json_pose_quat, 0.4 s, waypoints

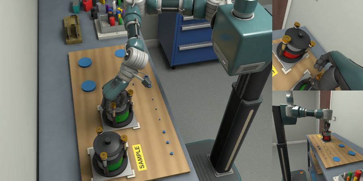R 538 55 180, 0 -1 -100, 94 33 0, 28, tips 15 26 124, 23 69 125, 6 68 125, -10 40 66, -21 39 60. Base. Camera 627 813 1088, -15 -67 -73, -97 22 0
{"arm": {"position": [0.538, 0.055, 0.180], "rotation": [0.002, 0.577, 0.816, -0.003], "gripper": 0.028, "thumb": [0.015, 0.026, 0.124], "index": [0.023, 0.069, 0.125], "middle": [0.006, 0.068, 0.125], "ring": [-0.010, 0.040, 0.066], "little": [-0.021, 0.039, 0.060]}, "base": [0.000, 0.000, 0.000]}

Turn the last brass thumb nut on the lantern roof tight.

{"arm": {"position": [0.529, 0.053, 0.180], "rotation": [0.006, 0.578, 0.816, -0.003], "thumb": [0.016, 0.026, 0.124], "index": [0.023, 0.067, 0.125], "middle": [0.007, 0.068, 0.125]}, "base": [0.000, 0.000, 0.001]}
